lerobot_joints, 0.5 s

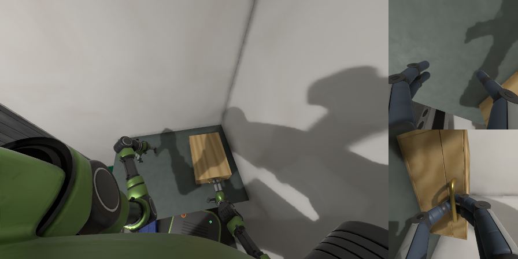R joints -39 -31 92 -21 -28 32, 359 -67 97, 89 37 -25, 23 9 97, 0, tips 0 -5 143, 12 1 145, -12 2 144. L joints 41 -3 101 40 -91 99, 406 406 167, 0 0 -100, 73 -68 0, 89, tips 0 53 146, 12 -53 147, -12 -52 147. Torso joints 820. Base. Camera 103 16 1016, 56 12 -82, 22 -98 0
{"right_j1.pos": -39.2, "right_j2.pos": -30.7, "right_j3.pos": 91.5, "right_j4.pos": -20.8, "right_j5.pos": -27.8, "right_j6.pos": 32.1, "right_grip.pos": 0, "right_thumb_x.pos": 0.0, "right_thumb_y.pos": -4.6, "right_thumb_z.pos": 143.2, "right_index_x.pos": 11.5, "right_index_y.pos": 1.2, "right_index_z.pos": 144.9, "right_middle_x.pos": -11.5, "right_middle_y.pos": 1.6, "right_middle_z.pos": 144.3, "left_j1.pos": 40.6, "left_j2.pos": -3.5, "left_j3.pos": 100.6, "left_j4.pos": 39.9, "left_j5.pos": -91.4, "left_j6.pos": 99.5, "left_grip.pos": 70, "left_thumb_x.pos": 0.0, "left_thumb_y.pos": 53.4, "left_thumb_z.pos": 145.8, "left_index_x.pos": 11.5, "left_index_y.pos": -52.6, "left_index_z.pos": 146.7, "left_middle_x.pos": -11.5, "left_middle_y.pos": -52.3, "left_middle_z.pos": 146.9, "t1.pos": 820.3, "forward.pos": 0.0, "left.pos": 0.0, "turn_left.pos": 0.0}

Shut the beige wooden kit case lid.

{"right_j1.pos": -39.0, "right_j2.pos": -30.5, "right_j3.pos": 90.9, "right_j4.pos": -20.9, "right_j5.pos": -27.3, "right_j6.pos": 32.1, "right_grip.pos": 0, "right_thumb_x.pos": 0.0, "right_thumb_y.pos": -12.2, "right_thumb_z.pos": 144.0, "right_index_x.pos": 11.5, "right_index_y.pos": 11.3, "right_index_z.pos": 145.9, "right_middle_x.pos": -11.5, "right_middle_y.pos": 11.7, "right_middle_z.pos": 145.4, "left_j1.pos": 40.6, "left_j2.pos": -3.5, "left_j3.pos": 100.7, "left_j4.pos": 39.9, "left_j5.pos": -91.4, "left_j6.pos": 99.5, "left_grip.pos": 71, "left_thumb_x.pos": 0.0, "left_thumb_y.pos": 53.7, "left_thumb_z.pos": 145.8, "left_index_x.pos": 11.5, "left_index_y.pos": -53.0, "left_index_z.pos": 146.7, "left_middle_x.pos": -11.5, "left_middle_y.pos": -52.7, "left_middle_z.pos": 146.9, "t1.pos": 820.3, "forward.pos": 0.2, "left.pos": 0.1, "turn_left.pos": 0.0}
